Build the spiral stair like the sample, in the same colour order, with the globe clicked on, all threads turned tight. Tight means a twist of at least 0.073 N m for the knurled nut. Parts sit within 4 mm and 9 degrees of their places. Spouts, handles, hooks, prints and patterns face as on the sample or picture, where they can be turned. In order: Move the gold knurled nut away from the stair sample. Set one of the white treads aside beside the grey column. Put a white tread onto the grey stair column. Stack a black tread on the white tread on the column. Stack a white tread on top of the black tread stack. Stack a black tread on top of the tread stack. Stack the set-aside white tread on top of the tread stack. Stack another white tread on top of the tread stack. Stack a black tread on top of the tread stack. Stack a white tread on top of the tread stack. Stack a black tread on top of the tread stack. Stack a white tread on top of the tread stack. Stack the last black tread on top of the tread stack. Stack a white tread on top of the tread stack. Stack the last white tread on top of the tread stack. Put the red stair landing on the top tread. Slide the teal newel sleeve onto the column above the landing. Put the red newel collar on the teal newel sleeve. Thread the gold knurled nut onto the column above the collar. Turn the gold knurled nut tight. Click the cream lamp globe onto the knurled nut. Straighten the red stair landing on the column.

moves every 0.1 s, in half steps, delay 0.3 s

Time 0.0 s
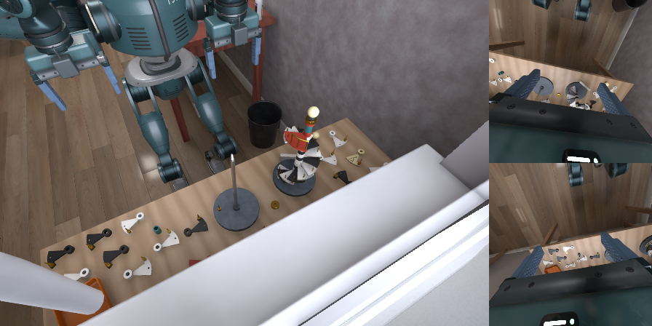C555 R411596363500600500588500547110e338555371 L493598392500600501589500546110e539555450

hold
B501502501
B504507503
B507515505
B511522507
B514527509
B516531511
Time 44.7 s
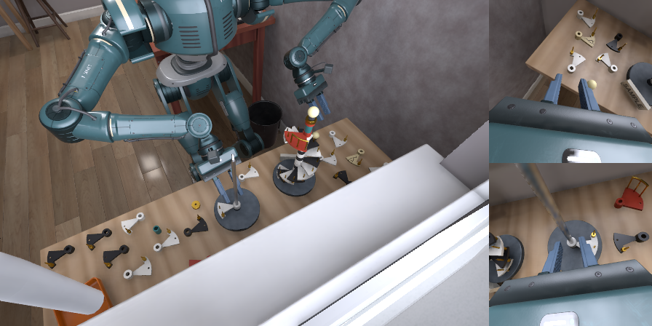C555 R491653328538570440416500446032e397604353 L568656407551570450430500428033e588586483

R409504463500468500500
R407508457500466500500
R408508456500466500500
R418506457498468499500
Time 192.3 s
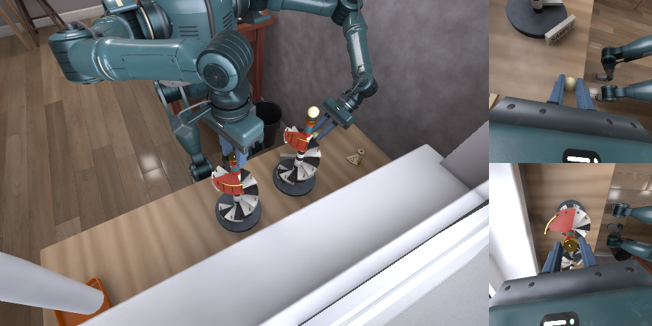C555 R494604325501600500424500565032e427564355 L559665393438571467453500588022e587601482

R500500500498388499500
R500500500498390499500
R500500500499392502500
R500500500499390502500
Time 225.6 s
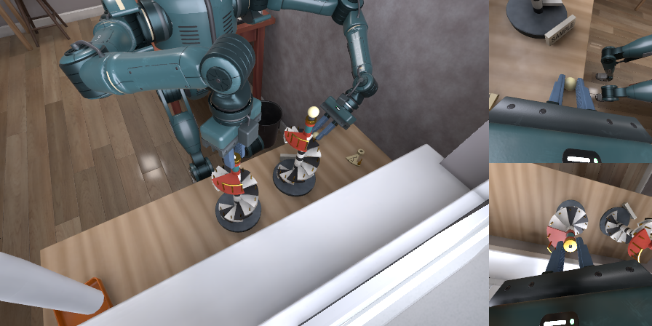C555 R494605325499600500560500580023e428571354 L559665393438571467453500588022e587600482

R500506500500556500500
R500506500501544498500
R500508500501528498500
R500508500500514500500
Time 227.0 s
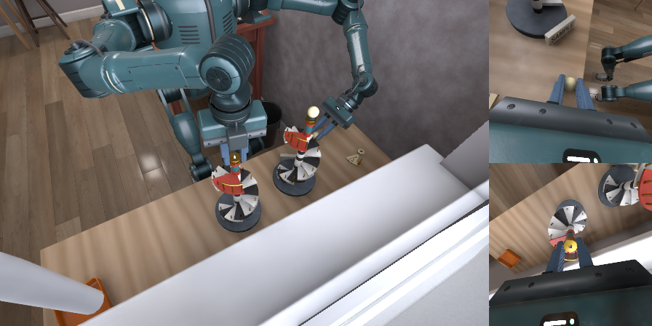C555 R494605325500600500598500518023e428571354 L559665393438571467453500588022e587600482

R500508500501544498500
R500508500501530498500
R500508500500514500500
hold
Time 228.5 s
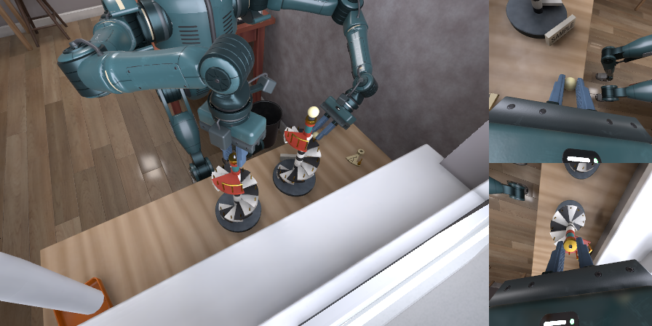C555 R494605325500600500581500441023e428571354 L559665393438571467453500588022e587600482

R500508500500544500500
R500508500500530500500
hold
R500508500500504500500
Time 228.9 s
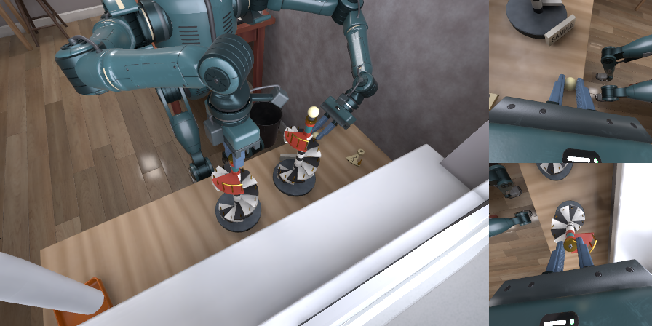C555 R494605325500600500547500412023e427569354 L559665393438571467453500588022e587600482

hold
hold
hold
R500508500500526500500
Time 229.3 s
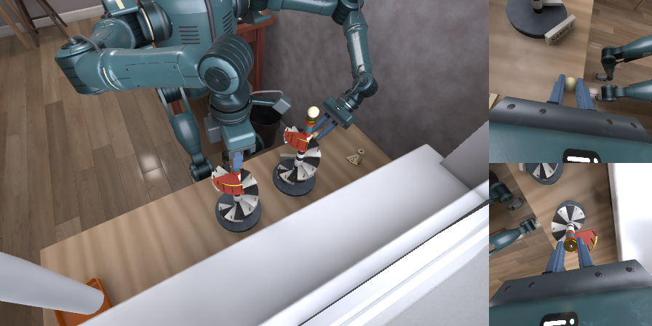C555 R494605325500600500534500406023e427569354 L559665393438571467453500588022e587600482

R500508500500554500500
R500508500500566500500
R500508500500566500500
R501508498500562500500
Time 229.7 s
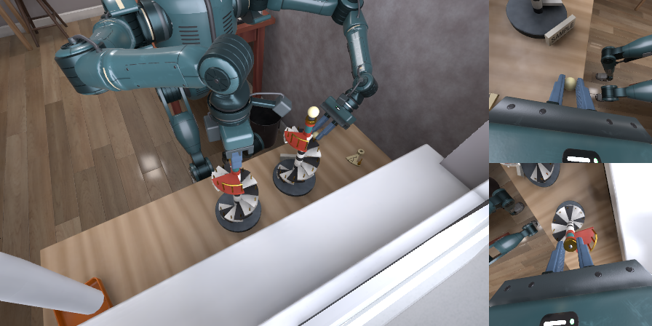C555 R494605325500600500521500402023e427569354 L559665393438571467453500588022e587600482

R501508498500556500500
R501508498501542498500
R501508498501528498500
R501508498500516500500
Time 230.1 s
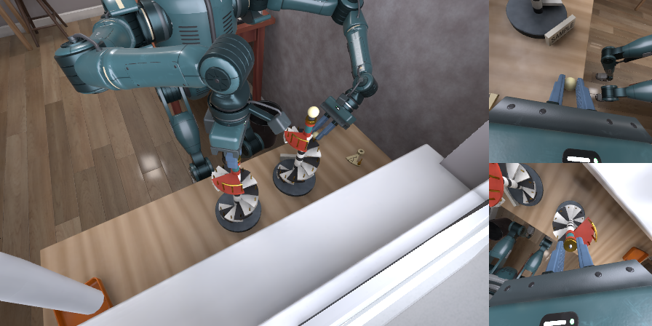C555 R494605325500600500475500403023e427569354 L559665393438571467453500588022e587600482

hold
hold
hold
hold
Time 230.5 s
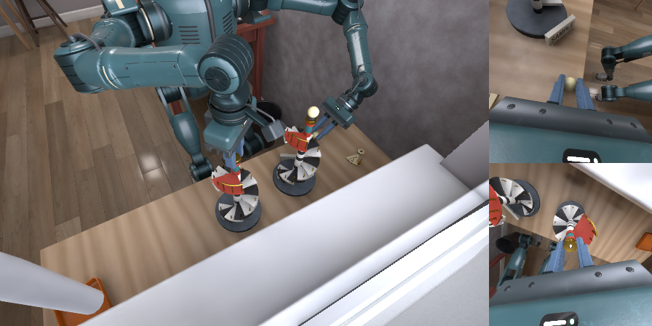C555 R494605325500600500457500410023e427569354 L559665393438571467453500588022e587600482

R501508498500526500500
R501508498502554501500
R501508498503566499500
R501508498501566498500
R501508498500562500500
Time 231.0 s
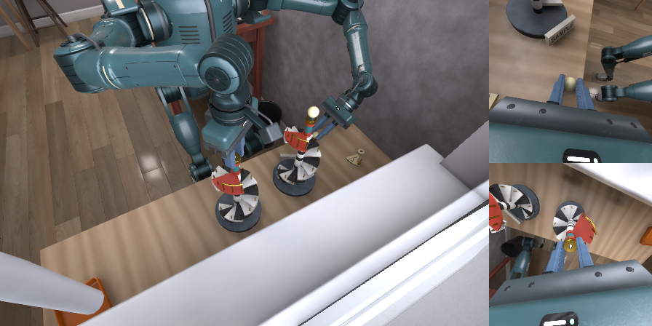C555 R494605325500600500446500416023e427569354 L559665393438571467453500588022e587600482

R501506498500556500500
R501506498501544498500
R501506498501530498500
R501506498500516500500
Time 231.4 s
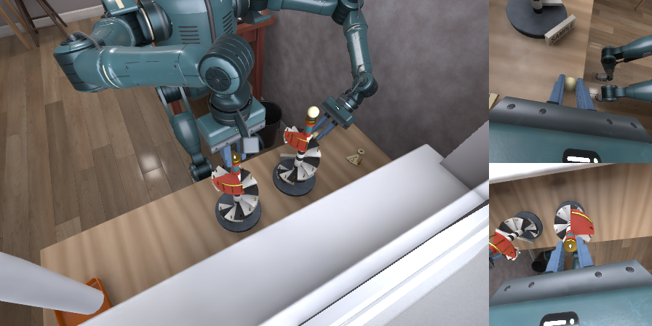C555 R494605325500600500414500449023e427568354 L559665393438571467453500588022e587600482

hold
hold
hold
hold
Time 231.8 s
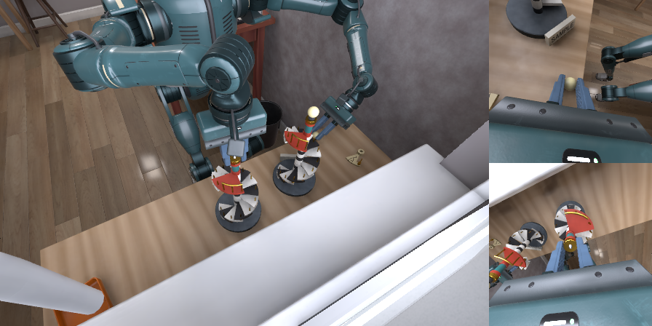C555 R494605325500600500406500466023e427568354 L559665393438571467453500588022e587600482

R501506498501526498500
R501506498501554498500
R501506498501564498500
R501506498501566498500
R501506498501562498500e497492501
R501506498501558498500
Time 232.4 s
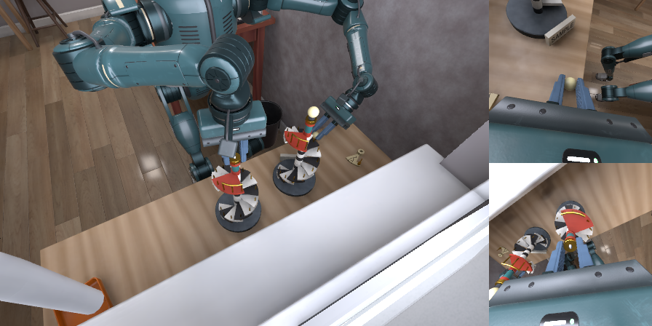C555 R494605325500600500401500485023e427568354 L559665393438571467453500588022e587600482

R501506498501544498500
R501506498501528498500
R501506498500514500500
R501506498500506500500
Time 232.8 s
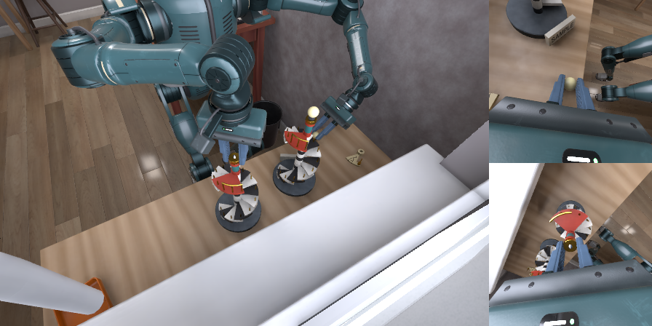C555 R494605325500600500405500530023e427566355 L559665393438571467453500588022e587600482

hold
hold
hold
R501506498500526500500
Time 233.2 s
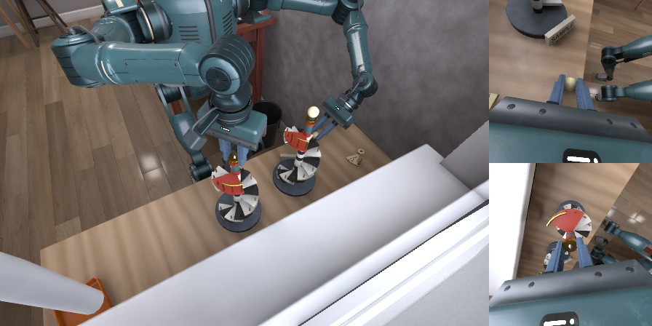C555 R494605325500600500410500543023e427566355 L559665393438571467453500588022e587600482

R501506498500554500500
R501506498500564500500
R499506497500564500500
R499506497501562498500
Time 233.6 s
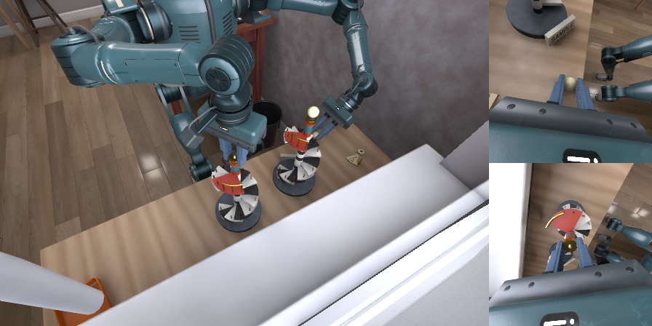C555 R494605325500600500416500554023e427566355 L559665393438571467453500588022e587600482

R499506497500556500500
R499506497500544500500
R499506497500530500500
R499506497500516500500
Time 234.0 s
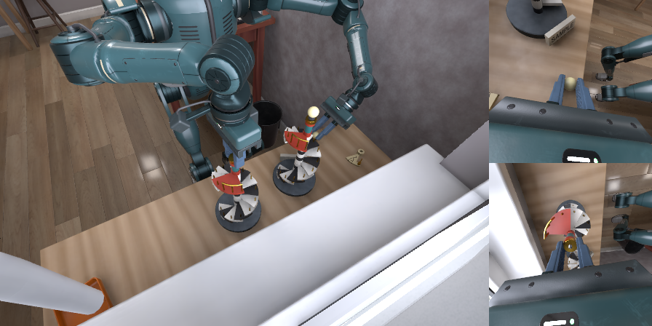C555 R494605325500600500449500586023e427565355 L559665393438571467453500588022e587600482

hold
hold
hold
hold
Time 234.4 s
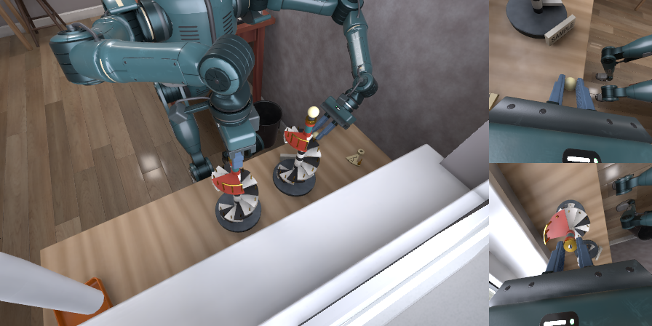C555 R494605325500600500466500594023e427565355 L559665393438571467453500588022e587600482

R498502499
R498500499500500500510
R498498499500500500508
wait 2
R501500498500492500500
R501500498500460500500
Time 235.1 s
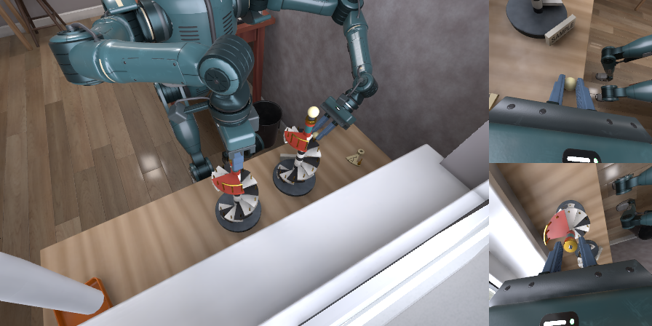C555 R494605325500600500466500594031e427565355 L559665393438571467453500588022e587600482

R502502501500424500500
R502502501497406501500
R500500500497402501500
R500498500500400500500
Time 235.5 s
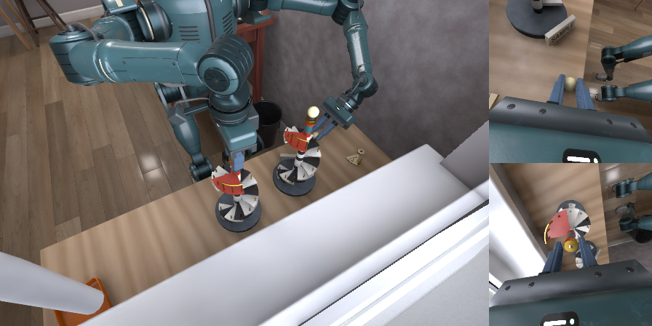C555 R494605325500600500455500590031e427565355 L559665393438571467453500588022e587600482

R500500500500402500500
R500500500500402500500
R500500500500402500500
R500500500499404502500
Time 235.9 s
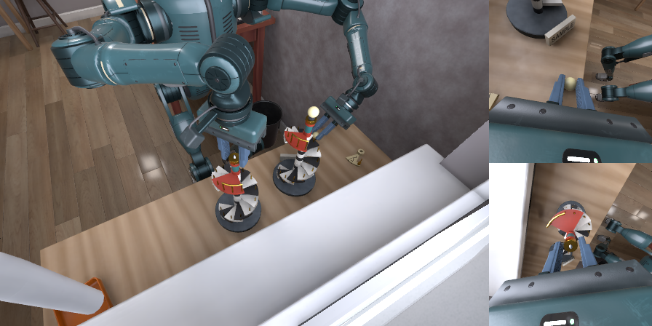C555 R494605325500600500408500539031e427567355 L559665393438571467453500588022e587600482

R500500500499404502500
R500500500500402500500
R500500500500408500500
R500500500500442500500
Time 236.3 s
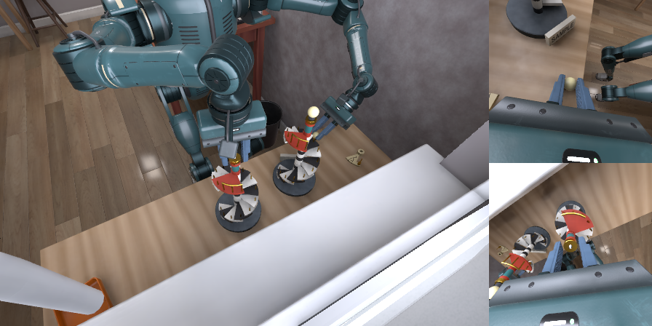C555 R494605325500600500405500469031e427568354 L559665393438571467453500588022e587600482

R500500500500478500500
R500502500
R500502500500500500469
hold
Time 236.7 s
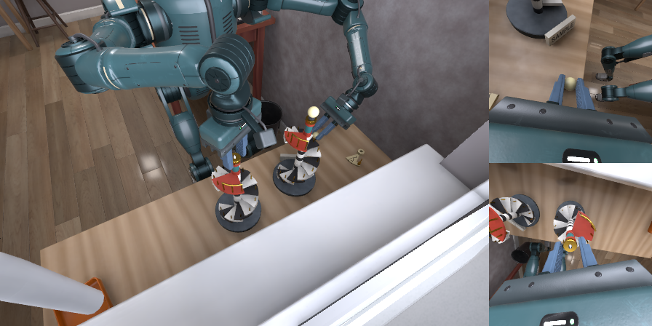C555 R494605325500600500440500420031e428569354 L559665393438571467453500588022e587600482

hold
hold
R500500500500506500500
R500500500500528500500
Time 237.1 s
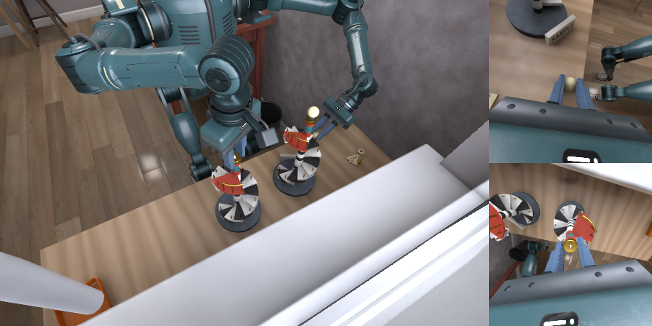C555 R494605325500600500441500419024e428569354 L559665393438571467453500588022e587600482

R500502500500552500500
R500504500500564500500e495492502
R500506500500564500500
R500506500500562500500
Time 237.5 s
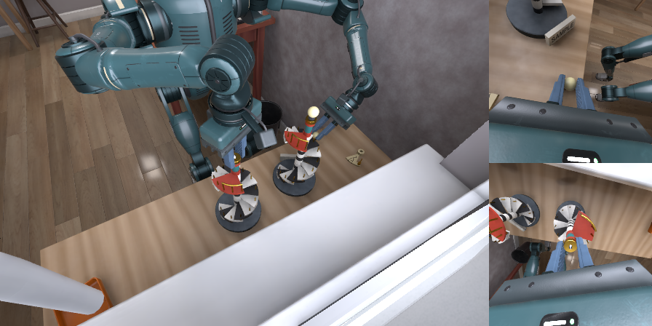C555 R494605325500600500435500424023e428569354 L559665393438571467453500588022e587600482

R500508500500558500500
R500508500500544500500
R500508500500530500500
R500506500500514500500
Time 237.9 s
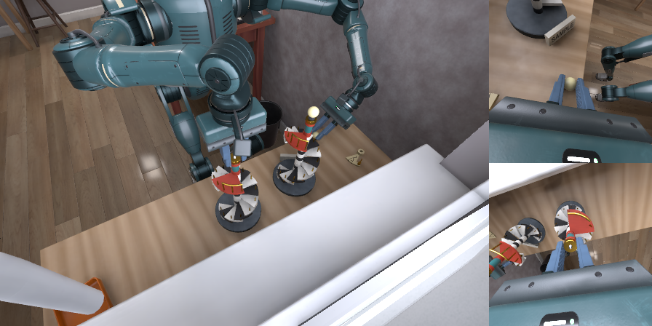C555 R494605325500600500408500461024e427567355 L559665393438571467453500588022e587600482

hold
hold
hold
hold
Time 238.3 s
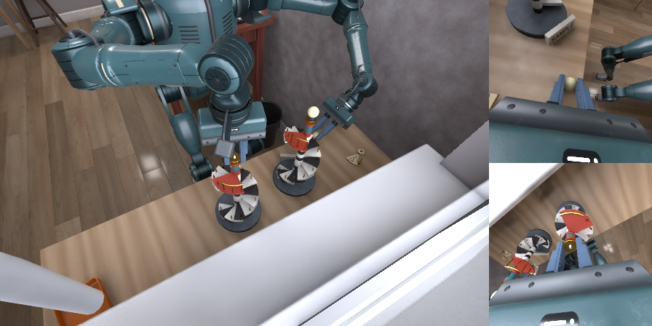C555 R494605325500600499401500484022e427567355 L559665393438571467453500588022e587600482

R500506500503538499500
R500506500503574499500
R501506498500590500500
R501506498500588500500
R500506500501578498500
R500506500501564498500
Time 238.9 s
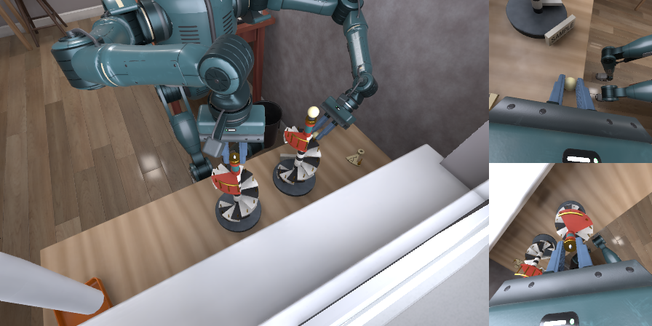C555 R494605325500600500401500511022e427567355 L559665393438571467453500588022e587600482

R501506498501546498500
R501506498501530498500
R501506498501516498500
hold
